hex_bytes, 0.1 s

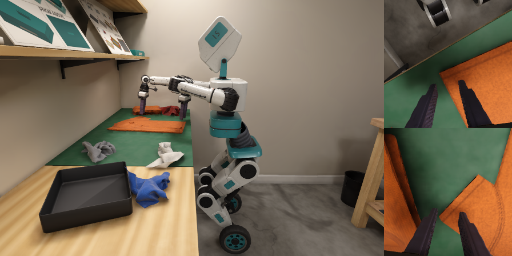R -383 401 1628, -14 99 1, -7 0 -100, 39. L -59 404 1515, -11 99 4, -35 0 -94, 40. Base. Camera 443, 1 31 95, 100 -2 0

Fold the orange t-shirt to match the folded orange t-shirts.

800800800800800800B168027FA7FF7FE802811B0F800800800
